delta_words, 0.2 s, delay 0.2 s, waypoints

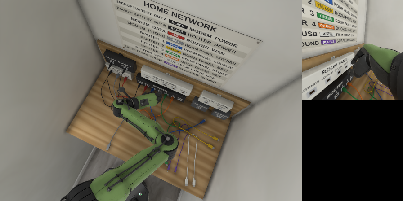R 22 995 369, 41 71 57, 90 -41 -13, 11, tips 15 29 124, 15 66 126, 7 43 74, -10 40 66. Base. Camera 2063, -1 95 31, 100 1 0

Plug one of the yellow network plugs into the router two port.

R right 80 down 50 near 60 tipnear 25 cw 1 tipright 15 open 1t500500500i500501500m500499499r500500500 B500500500
